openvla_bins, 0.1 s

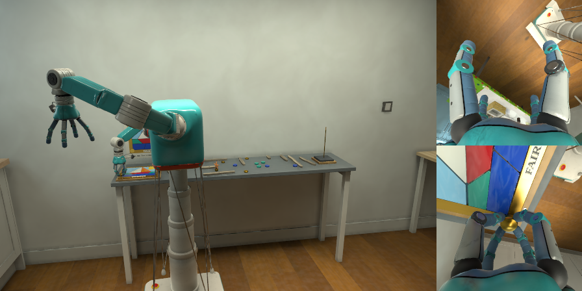R -646 187 2035, 2 96 27, -38 25 -89, 23, tips 0 -19 122, 18 0 122, 0 17 123, -18 0 122. L -528 -21 1098, 2 97 26, -18 -25 95, 126, tips 0 73 123, 73 0 123, 0 -73 123, -73 0 123. Base. Camera 738, -2 -97 -26

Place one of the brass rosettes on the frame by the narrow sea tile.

128 129 128 128 128 128 16 128 128 128 128 128 128 128 128 128 129 128 128 128 128 128 128 128 128 255 128 128 128 128 128 128 128 128 128 128 128 128 128 128 128
